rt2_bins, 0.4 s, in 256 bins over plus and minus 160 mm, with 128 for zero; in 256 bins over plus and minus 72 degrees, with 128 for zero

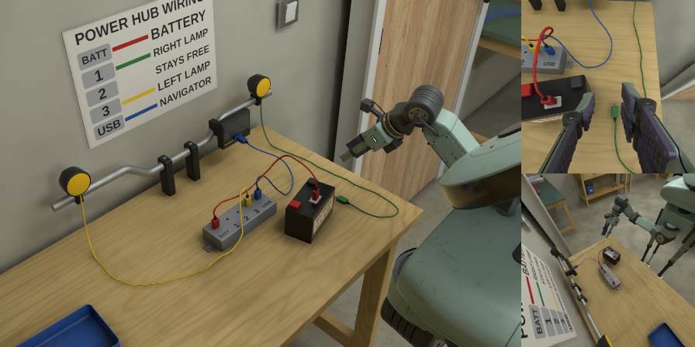R 594 -286 1035, 62 4 -78, 6 -100 -1, 32. Camera 19 647 1823, 54 -57 -62, -72 -69 0

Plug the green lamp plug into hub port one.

0 125 117 62 128 129 129 187
